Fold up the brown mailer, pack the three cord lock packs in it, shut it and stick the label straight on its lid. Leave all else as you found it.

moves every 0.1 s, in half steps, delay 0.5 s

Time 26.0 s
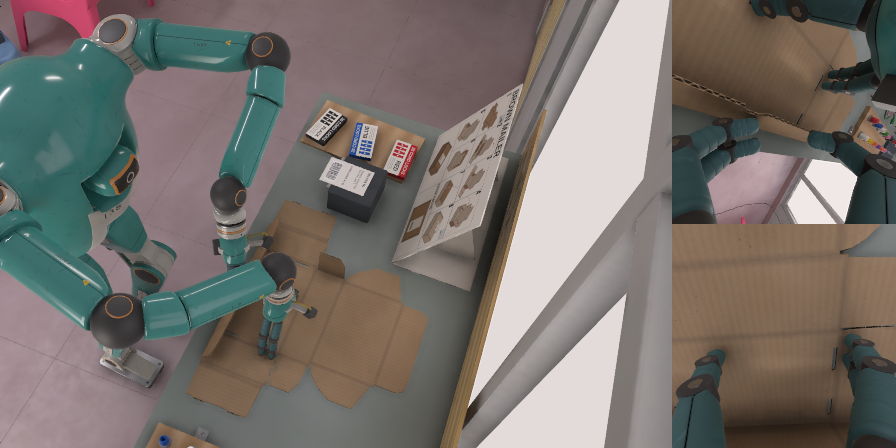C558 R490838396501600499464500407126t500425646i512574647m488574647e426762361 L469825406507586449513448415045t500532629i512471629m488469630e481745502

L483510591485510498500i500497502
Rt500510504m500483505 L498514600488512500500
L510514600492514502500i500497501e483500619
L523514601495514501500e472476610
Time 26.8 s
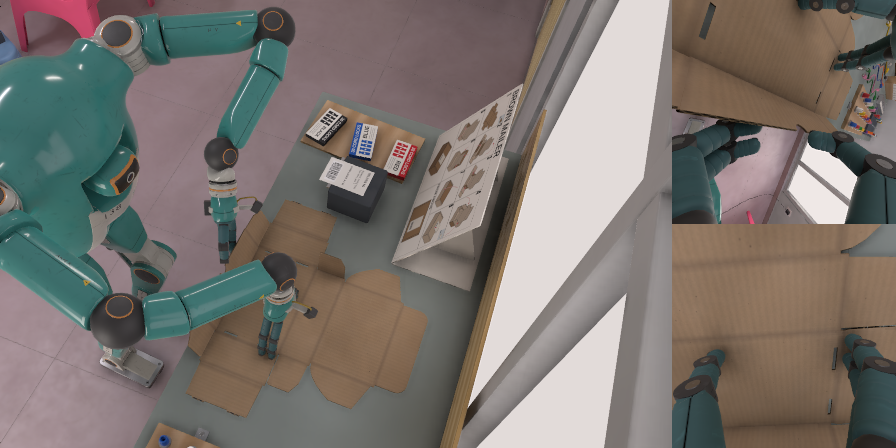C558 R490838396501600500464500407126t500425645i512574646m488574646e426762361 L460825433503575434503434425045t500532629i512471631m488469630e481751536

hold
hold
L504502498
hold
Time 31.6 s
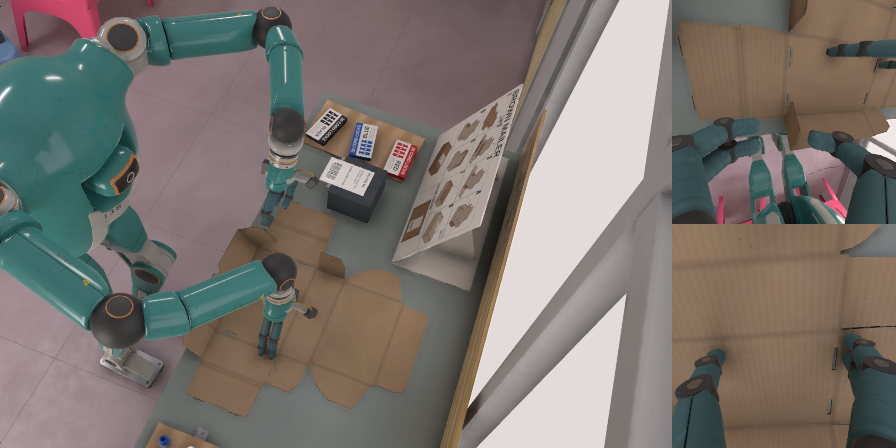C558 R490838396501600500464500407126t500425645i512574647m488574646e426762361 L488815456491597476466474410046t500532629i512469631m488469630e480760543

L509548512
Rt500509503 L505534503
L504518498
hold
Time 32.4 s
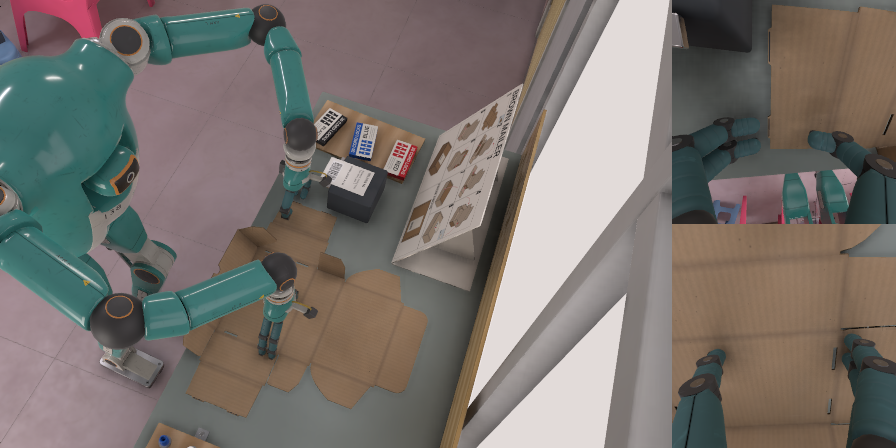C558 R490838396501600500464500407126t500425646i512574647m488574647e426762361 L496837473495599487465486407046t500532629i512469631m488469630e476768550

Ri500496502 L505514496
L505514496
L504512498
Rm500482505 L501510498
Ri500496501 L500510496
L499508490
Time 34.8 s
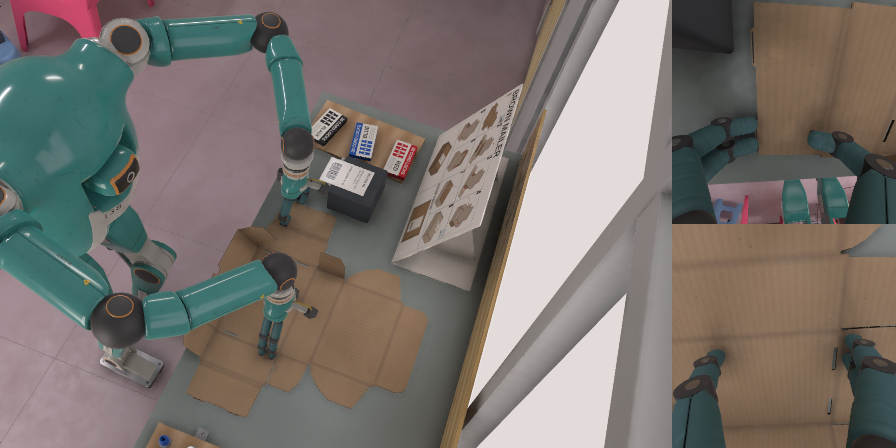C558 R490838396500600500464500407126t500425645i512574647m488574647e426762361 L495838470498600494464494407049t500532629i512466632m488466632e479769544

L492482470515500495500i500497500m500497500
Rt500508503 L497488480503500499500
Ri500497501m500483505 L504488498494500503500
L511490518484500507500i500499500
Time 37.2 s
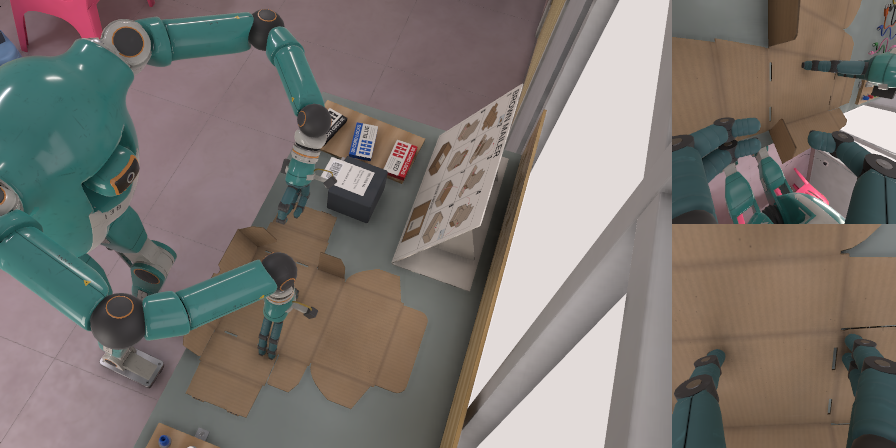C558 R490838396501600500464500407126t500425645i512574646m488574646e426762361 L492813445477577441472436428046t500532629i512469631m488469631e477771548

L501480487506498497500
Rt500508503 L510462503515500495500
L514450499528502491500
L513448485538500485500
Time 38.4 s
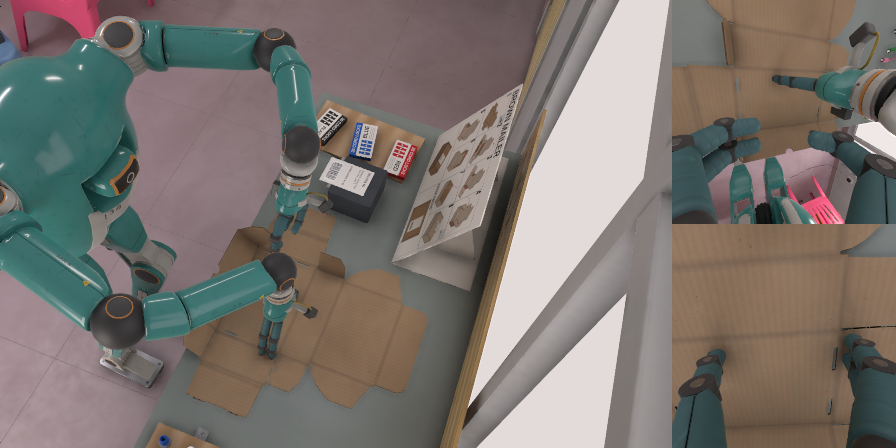C558 R490838396501600500464500407126t500425646i512574647m488574647e426762361 L492798425488594468466466412046t500532629i512469631m488469631e484755516

L504506498
hold
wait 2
Rm500483504 L501512519503500499500
L499522546505500499500
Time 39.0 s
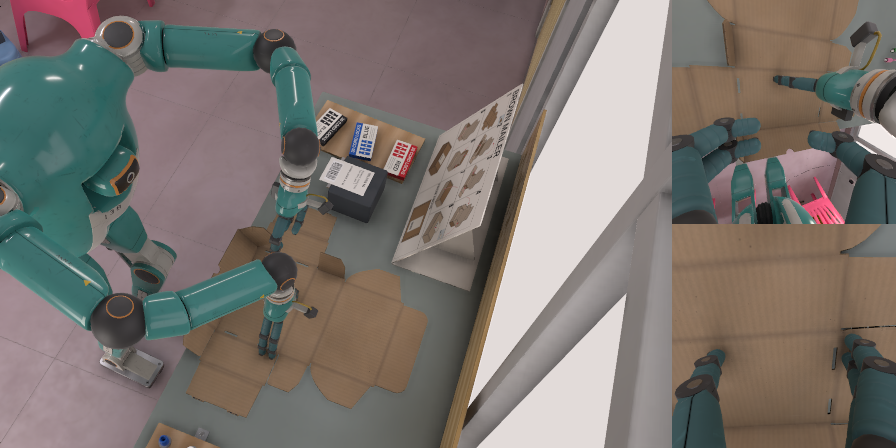C558 R490838396500600499464500407126t500424645i512574647m488574647e426762361 L492798426488594468466466412046t500532629i512469631m488469631e484755516

Rm500484504 L498532577508500498500
L496540597509500496500e493500586
L495544605511500497500e487498592
L498548605513500498500
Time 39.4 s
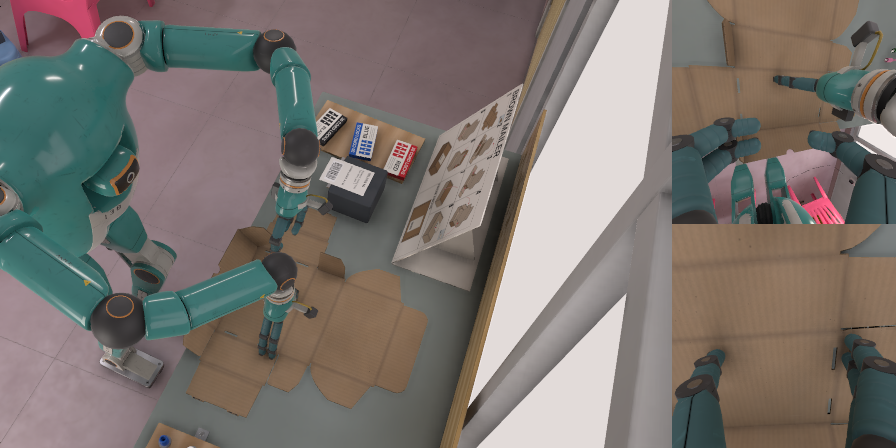C558 R490838396500600499464500407126t500424645i512574647m488574647e426762361 L492799426488594468466466412046t500532629i512469631m488469631e484755517

Rm500484505 L508560595513500498500
L520572583511500497500
L529582574511500497500
L531586566511500497500
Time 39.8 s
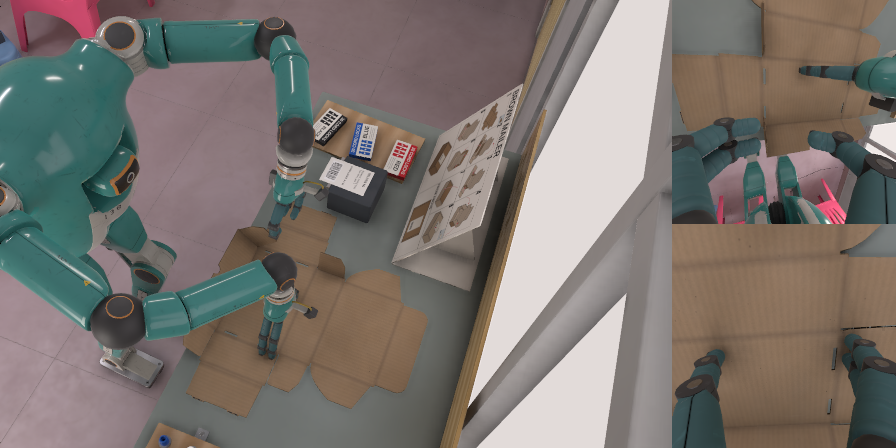C558 R490838396501600500464500407126t500424645i512574647m488574646e426762361 L490806444491596474465472410046t500532629i512469631m488469631e482756534

L525578544508500498500
Rm500484506 L516568525
L508550509
L505534503501500498500
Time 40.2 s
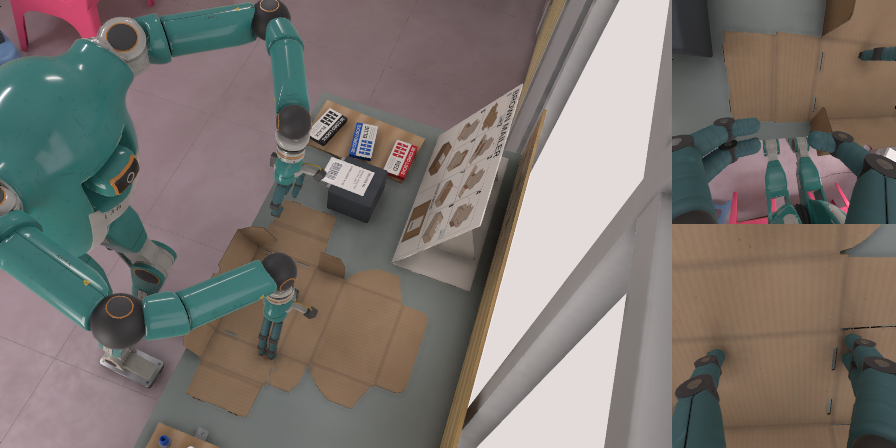C558 R490838396501600500464500407126t500424645i512574647m488574646e426762361 L492820464493598482465481408046t500532629i512469631m488469631e478759548

L504518498
Rm500484505
hold
hold
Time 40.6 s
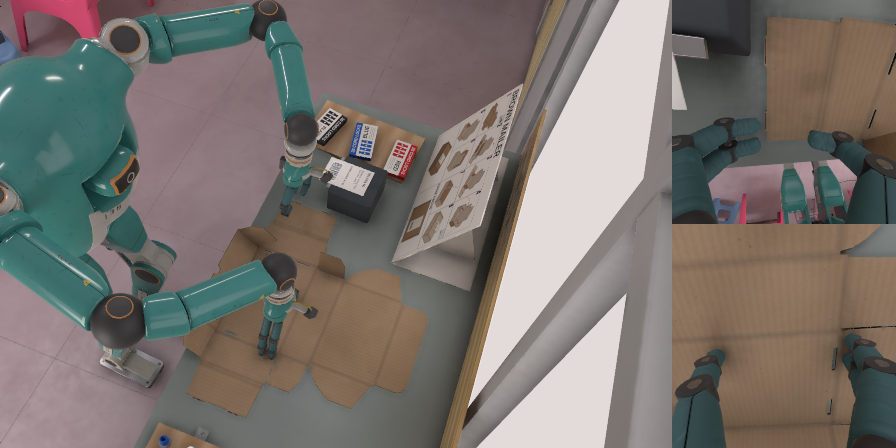C558 R490838396501600500464500407126t500425645i512574646m488574647e426762361 L496835473495599486465485408046t500532629i512469631m488469631e477765550

hold
hold
Rm500484504 L503500499
hold
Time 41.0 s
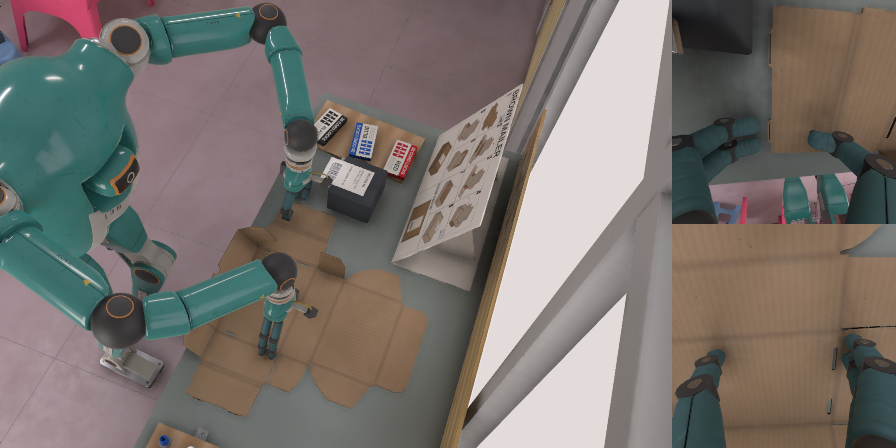C558 R490838396500600500464500407126t500425645i512574647m488574647e426762361 L496838473496599487465486407046t500532629i512469631m488469631e477766550

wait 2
L499504497501498503500
L494508499501492503500
L492512498502488501500
Rm500484505 L492514498502488501500
L495514497
L498512499499498502500
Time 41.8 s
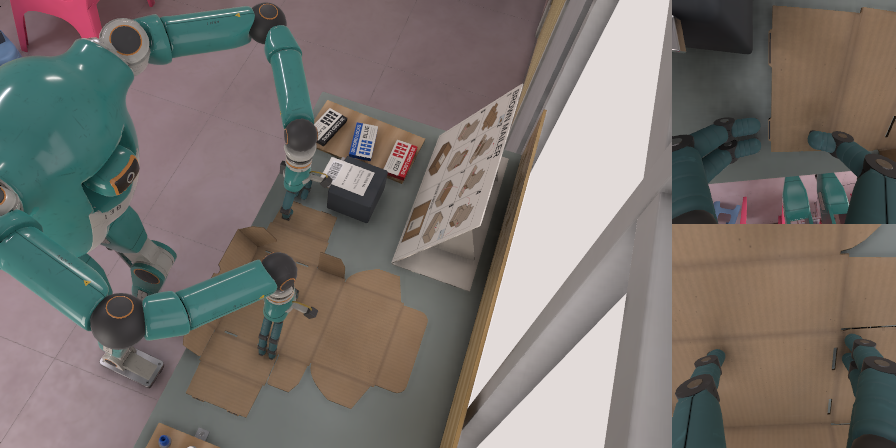C558 R490838396501600500464500407126t500425645i512574646m488574646e426762361 L496838473495599487465486407046t500532629i512469631m488469631e477766550

L499512497
L499510497i500499501m500499501
L497508494
L495508488i500499502
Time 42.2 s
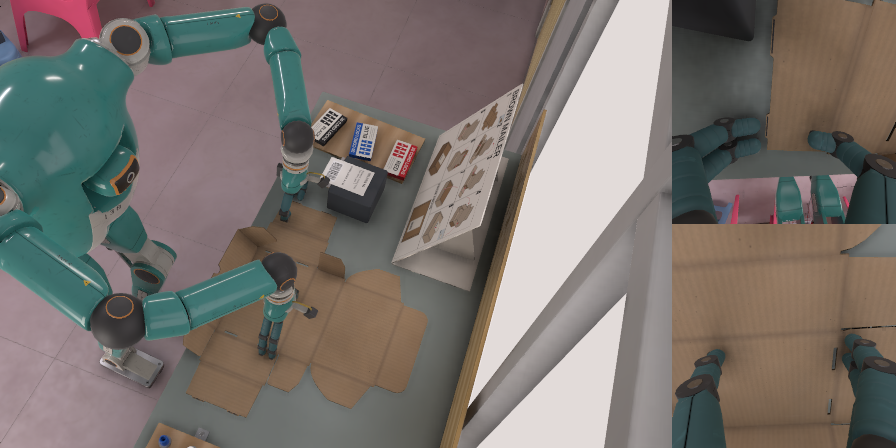C558 R490838396501600500464500407126t500424645i512574646m488574646e426762361 L494839473496599487472486405046t500532629i512470630m488470630e477767550

L495508485m500499501
L496508484i500499502
L497508485i500499502m500499501
Rm500484506
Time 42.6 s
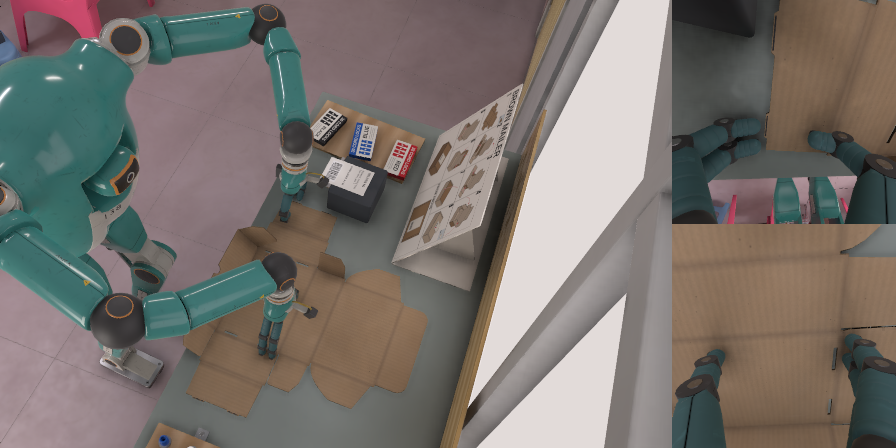C558 R490838396501600500464500407126t500424645i512574646m488574646e426762361 L494840473496599487473486405046t500532629i512470629m488470630e477767550

Li500502502m500501501
Li500503502
Li500504502m500502501
Rm500484505 L499510493499498502500m500503501
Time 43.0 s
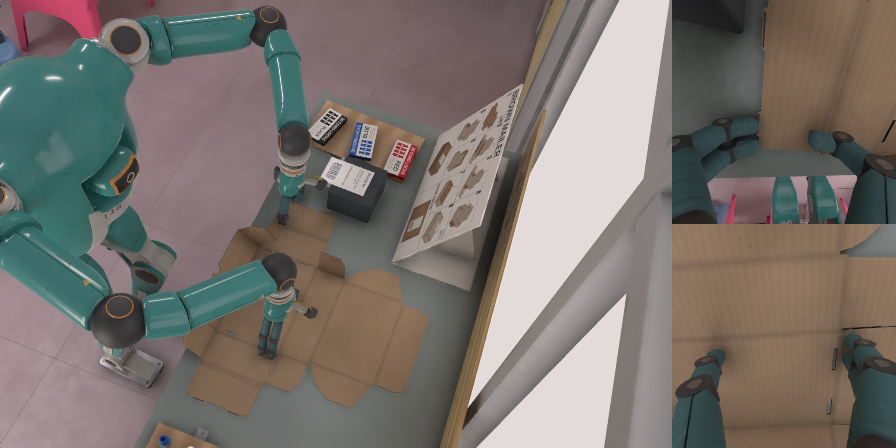C558 R490838396501600500464500407126t500425645i512574646m488574646e426762361 L493839471496599487473487405048t500532629i512467630m488468630e477767548

Rt500506502 L500508491498494503500i500505501
L500506491498494503500i500505501m500503500
Ri500497502 L500506491498492503500i500506501m500504500
L500504491499494502500
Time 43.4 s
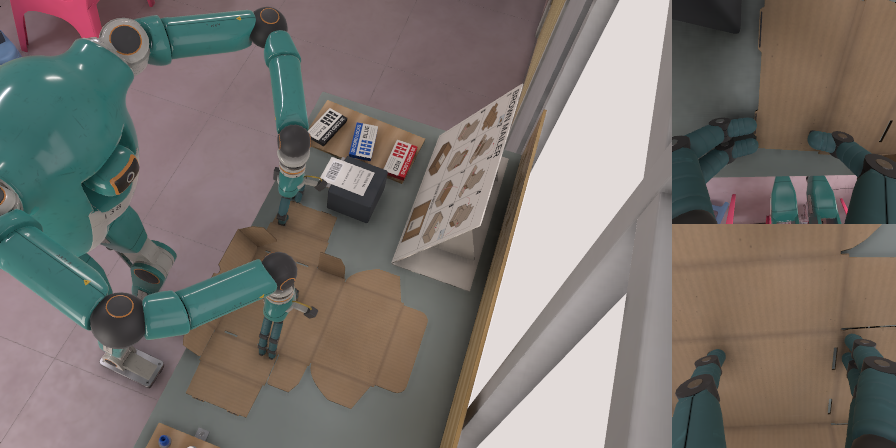C558 R490838396501600499464500407126t500425646i512574646m488574647e426762361 L493839471496599488473487405049t500532629i512466631m488467631e477767548

Rm500484504 L499504490502496501500i500506500m500505499
L497500489504500500500i500506500
L498496487508502498500i500507499m500506498
L498492487511500497500
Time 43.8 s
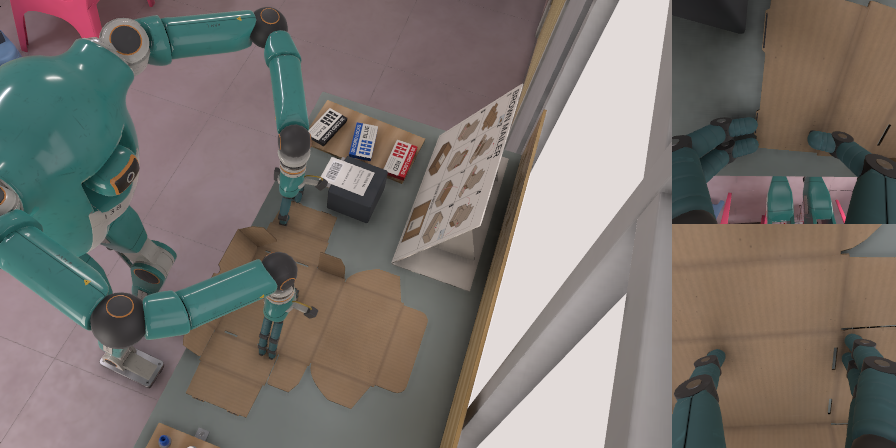C558 R490838396500600499464500407126t500425645i512574647m488574647e426762361 L493839471496599488478487403049t500532629i512467631m488467632e477767548

Ri500497501 L498492487511500497500i500508498m500507498
L498494487i500508497m500508497
L499498490503500499500
Rt500507503i500496501 L499500490i500509497
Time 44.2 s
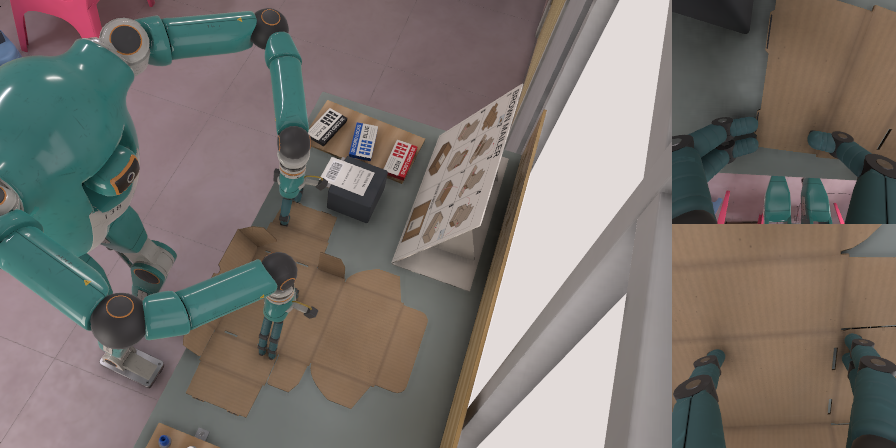C558 R490838396501600500464500407126t500425645i512574647m488574646e426762361 L493839471498600492479492403049t500532629i512467632m488466632e478767546

Li500509497m500508497
Rm500484505 Li500509497m500509497
L497498485503500499500i500509496
L497490482514500496500
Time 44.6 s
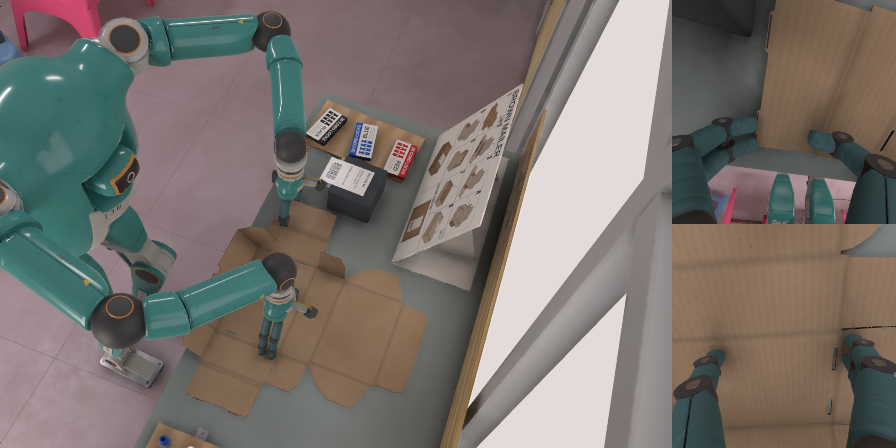C558 R490838396501600500464500407126t500425645i512574647m488574646e426762361 L493837471500600498480498402048t500532629i512467632m488467632e479766543

L493482473526502492500
L489474464536502486500m500509497
L486472455536500486500
L484474452525500489500i500511496m500511496
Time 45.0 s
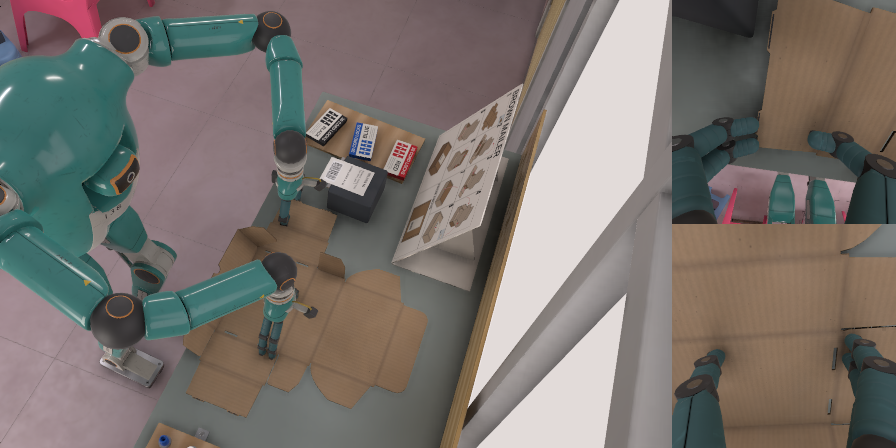C558 R490838396501600500464500407126t500425645i512574647m488574646e426762361 L493837471500600500480500402047t500532629i512468631m488468631e480766542

Ri500496501 L485482454512500495500m500512496
L489494464i500513497m500513496
L496500479496502502500m500513497
L504498498490502506500
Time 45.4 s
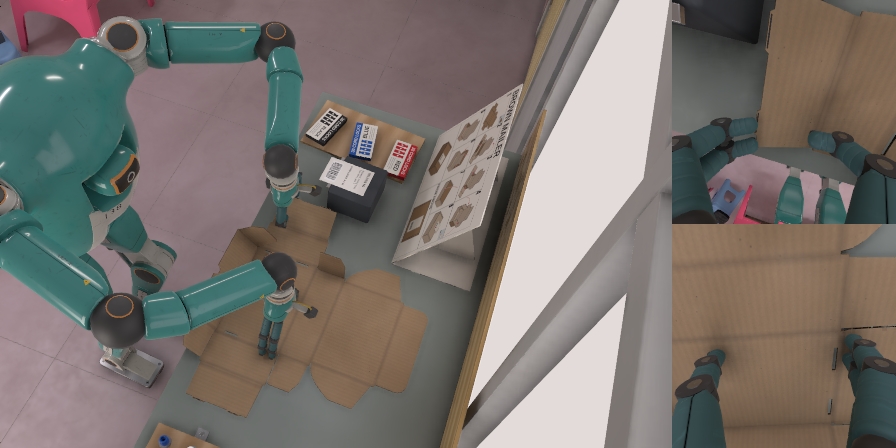C558 R490838396501600500464500407126t500425645i512574646m488574646e426762361 L492831467509597523481525405050t500532629i512466631m488466631e483762526

L512502519480506511500i500509500
L523512536467516518500i500505501
Rm500484506 L525526544453522522500i500503501m500494502
Ri500497502 L524544543445520524500i500499502m500491503
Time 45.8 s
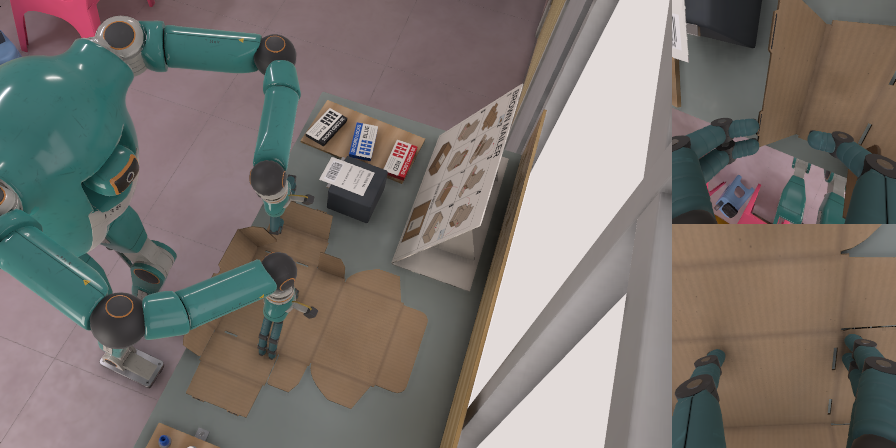C558 R490838396501600500464500407126t500425645i512574646m488574646e426762361 L490826462512595529481530407045t500532629i512471628m488470629e484760518

L515550529445512524500i500493502
Rm500484505 L505544503449504521500i500493501m500495501
L498526478457500515500i500494501e478524543
L492500461468500512500i500496501m500501500
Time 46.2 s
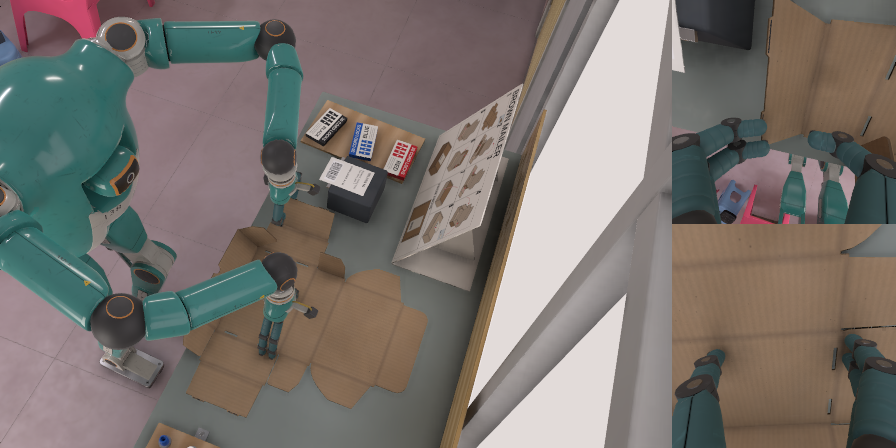C558 R490838396500600500464500407126t500425645i512574646m488574647e426762361 L492828468503600505470506405038t500532629i512477628m488478628e481762538

L492474449473500510500m500507499
L496452442471500511500i500499500m500515499
Rm500484504 L499438433469500510500m500524496
Rt500505502 L498434427471502511500m500530494
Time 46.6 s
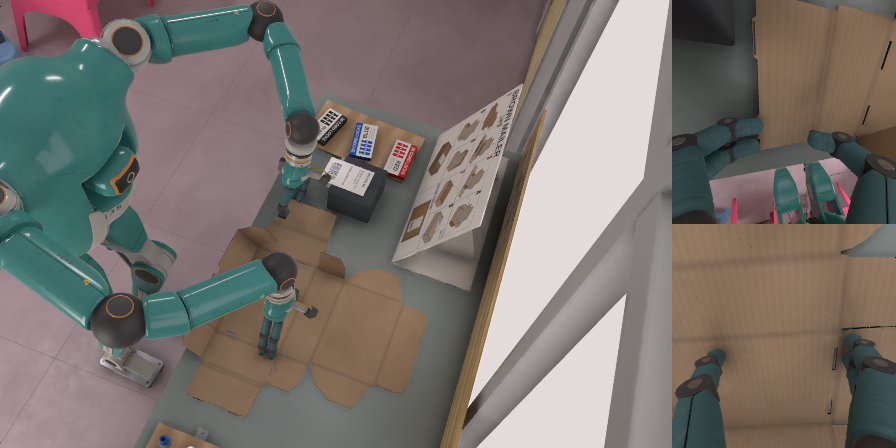C558 R490838396501600499464500407126t500425646i512574647m488574647e426762361 L493836470488594469466467412048t500532629i512471630m488463631e474768556

Ri500495501 L495440419473502510500m500534492
L503452435482500508500t500500501m500509497
Rt500502501 L501454438487500506500t500501500m500496501
R494536506t500502501 L499464433491500504500t500500499m500492503
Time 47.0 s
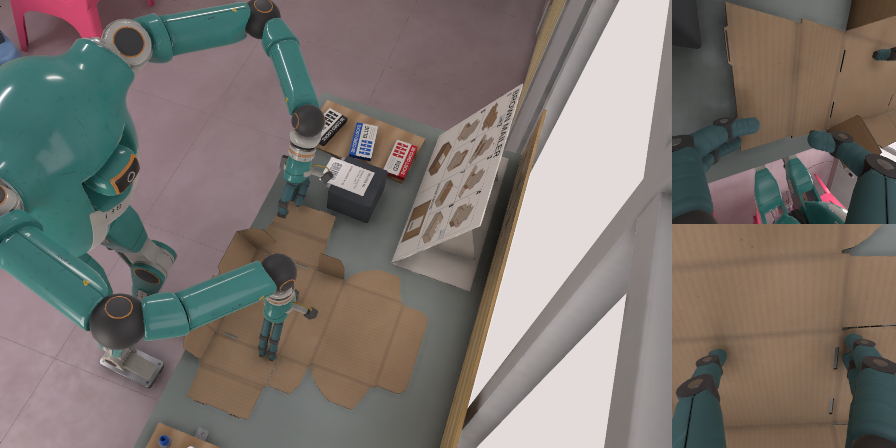C558 R490838395501600500465501406126t500428647i512575647m488574647e426762360 L493827464483587453470450419057t500532629i512469631m488448634e473768558

L496474426t500500499m500494502
Rt500501500 L492484424
Ri500497502 L488494431
Rt500500499i500498502m500486505 L489500447t500500501e511494456
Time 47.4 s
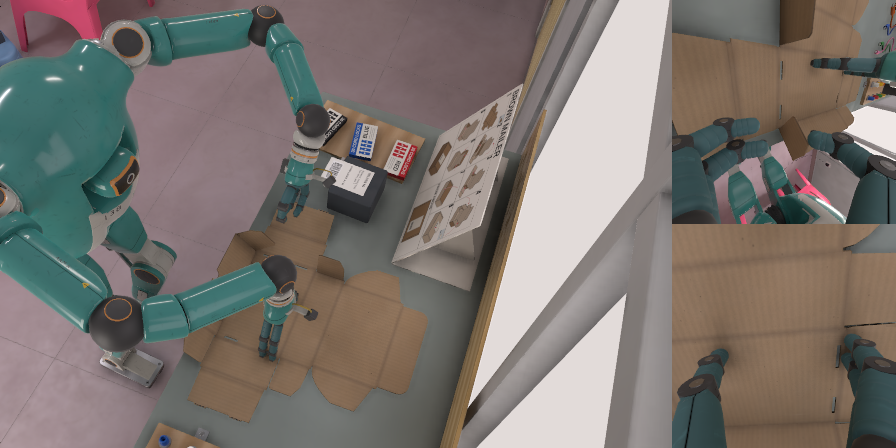C558 R490838395501600500465501406126t500428647i512573646m488573647e426762360 L492815448478578441472437427044t500532630i512469631m488475629e476769550

Rt500500501 L495492472503500499500
Rt500500501 L504472498509500496500
Ri500497501 L511456504521500491500
L515444495533500487500
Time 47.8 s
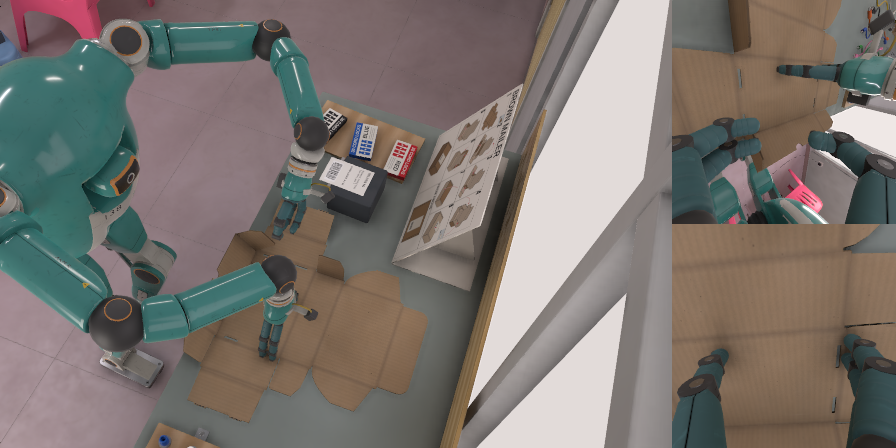C558 R490838395501600500465501406126t500428646i512573647m488573647e426762360 L490810432477577440473436429046t500532629i512469631m488470630e481770538

Rt500499499m500486504 L514454480538500485500
Rt500498499i500498500 L511480472535500488500
L508498477524500491500
Rt500498499
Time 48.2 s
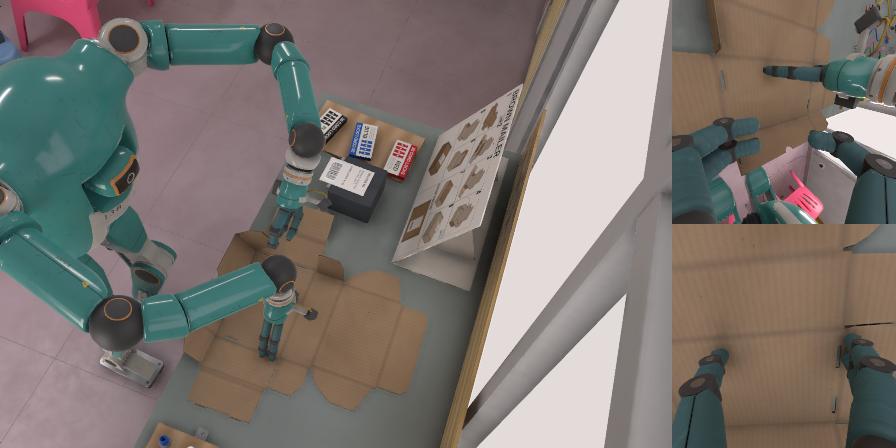C558 R490838395501600500465501406126t500428647i512574647m488573647e426762360 L490805430480582446470442424047t500532630i512469631m488469630e482763532

Rt500498499 L505502499503500499500
Rm500487504 L503504499
hold
L501510510
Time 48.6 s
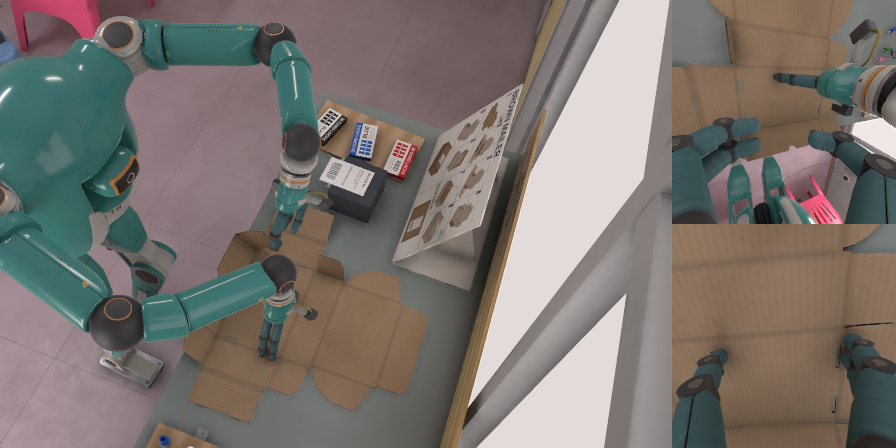C558 R490838395501600500465500406126t500427646i512573647m488573647e426762360 L491798425488594467466465413047t500532630i512469631m488469630e483752517

Rm500487504 L502518533503500499500
Ri500499501 L502528561507498499500
L502540586510498499500
Rt500499500 L501548599511498497500
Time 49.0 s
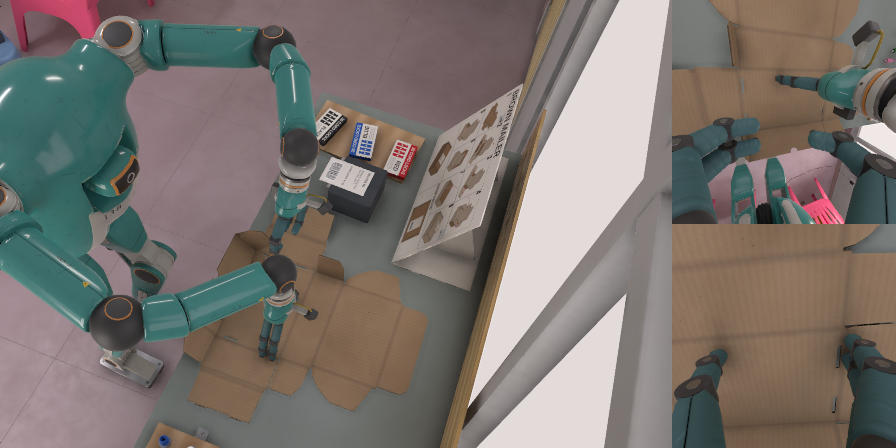C558 R490838395501600500465500406126t500427646i512574646m488573647e426762360 L492798425488594468466466412047t500532630i512469631m488469630e483752516

L499550603512498495500
Rt500500501 L505556597511498497500
Rm500487504 L517568588510498499500
L524576578508500498500
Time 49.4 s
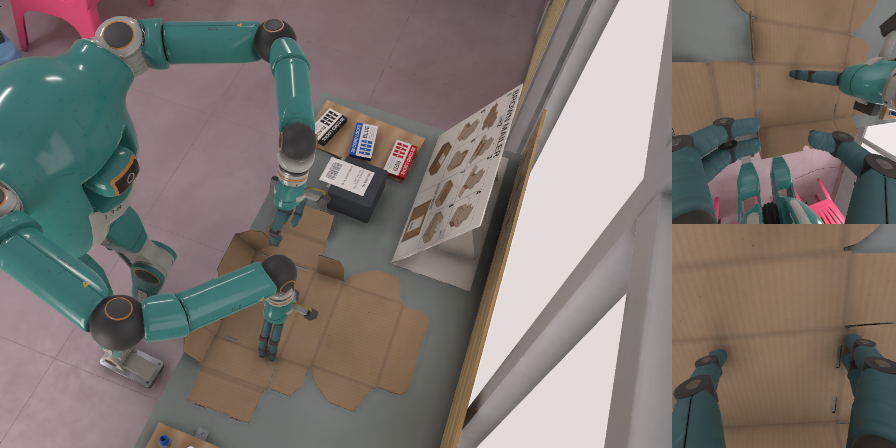C558 R490838395501600500465500406126t500426646i512574647m488574647e426762360 L491804437490596472467470411047t500532630i512469631m488469630e483754526

L527580570505500499500e484518544
Rt500499499 L521578551499500502500
L512570523491500504500
L503558502484500507500
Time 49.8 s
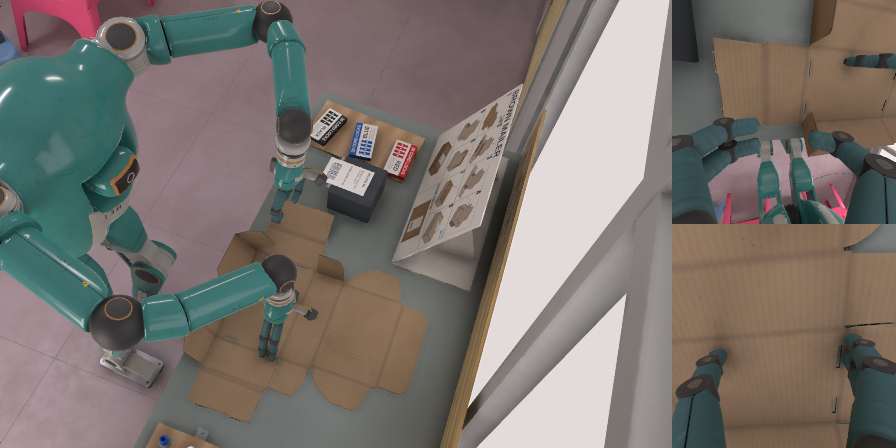C558 R490838395501600500465500406126t500427646i512574647m488574647e426762360 L492816459493598479467478408047t500532630i512469631m488469630e480756543

Rt500499499 L499538493483500506500
Rt500498499i500498500 L498520487484500504500
L497506482489500503500
Rt500499500 L495498476491500504500
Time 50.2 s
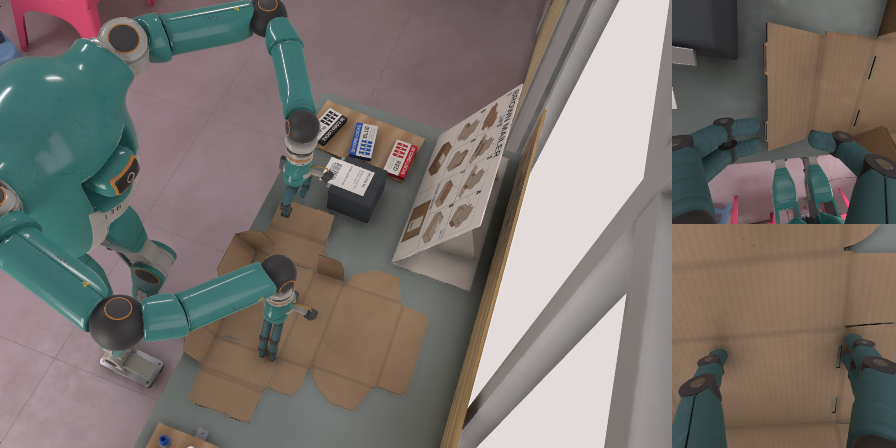C558 R490838395501600500465500406126t500426646i512574647m488574646e426762360 L496832470492597479467477408047t500532630i512469631m488469630e477762551

Rm500487505 L493490468488500505500
Rt500500501i500498501 L490476465483498506500
Rt500501501 L491456463476498509500
L498442462475500511500
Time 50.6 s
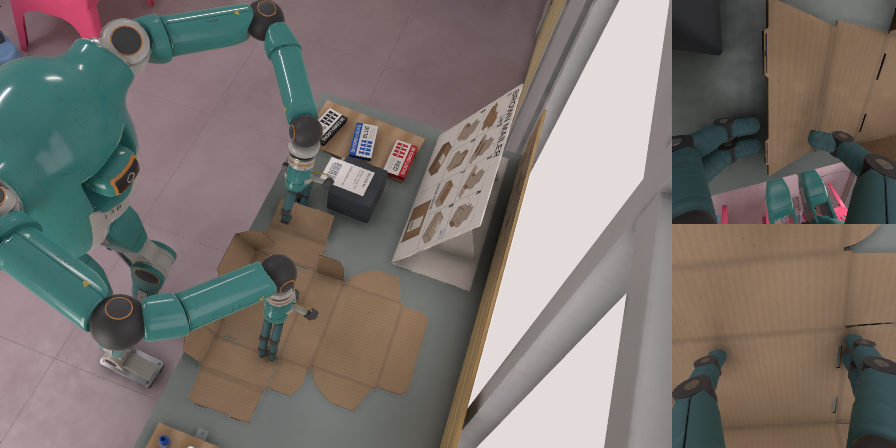C558 R490838395501600500465500406126t500426645i512574646m488574646e426762360 L495837467489594468468466411047t500532630i512469631m488469630e475766553

L503436458476500509500
Rm500487504 L503438451477500508500
L501444445482500508500i500501500
L499452437487500506500
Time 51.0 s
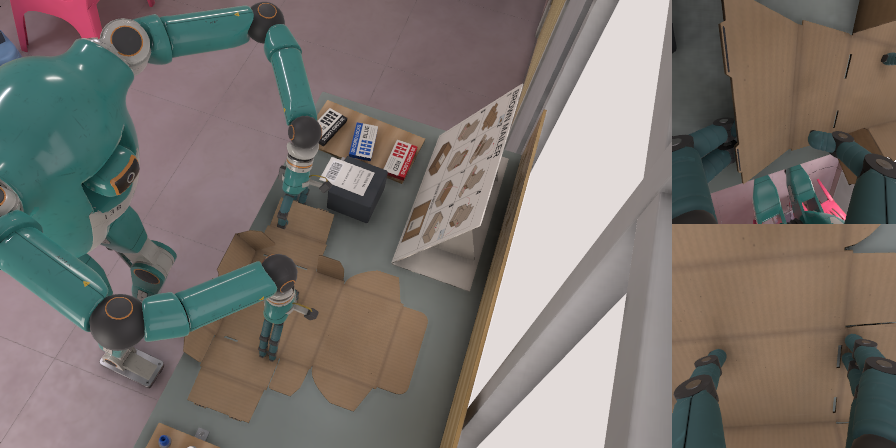C558 R490838395501600500465500406126t500426646i512574646m488574647e426762361 L492831459485589456471454416047t500532630i512469631m488469631e475767553

Ri500497502 L497462429492500502500e520492454
L494474425
L491486423m500501500
Rt500499500 L487494430499500502500i500502500m500501500
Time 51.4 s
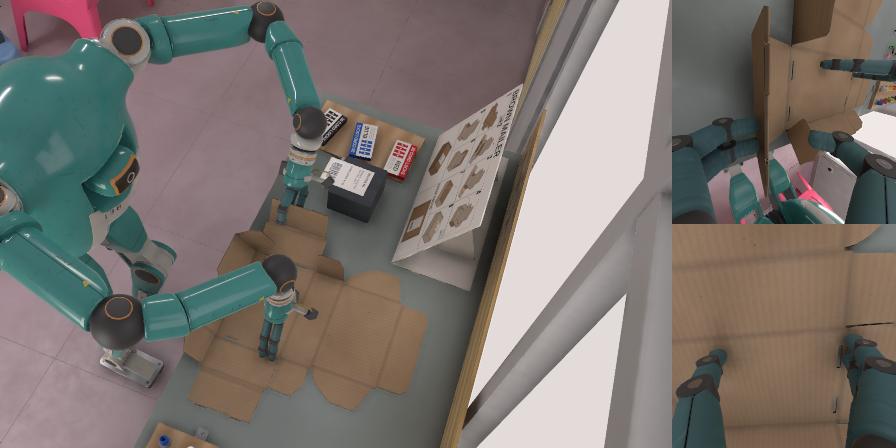C558 R490838395501600500465500406126t500426646i512574646m488574647e426762360 L492817449480579443474439425047t500532630i512468631m488468631e476767551

L490498446m500501500
Ri500497501 L496492470503500499500
Rm500487504 L505474496509500496500
L510456503520500493500
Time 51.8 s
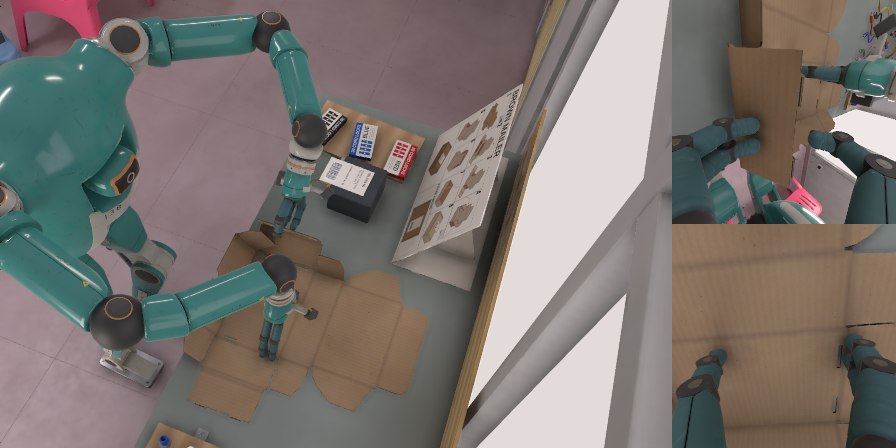C558 R490838395501600500465500406126t500426646i512574647m488574647e426762360 L490811434479577440474436427047t500532630i512469630m488469631e480766540

L515444495532500488500
L514454480538500485500i500500501
Rt500499499 L511478472535500488500i500499500
L508498477526500492500
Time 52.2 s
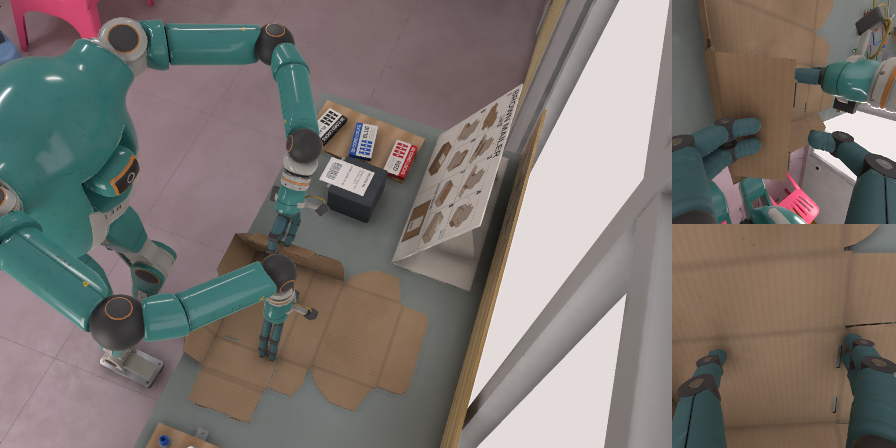C558 R490838395501600500465500406126t500426646i512574647m488574647e426762360 L489807427479579442474438426046t500532630i512470630m488469631e482764532

Rt500499499
hold
Ri500497500
hold
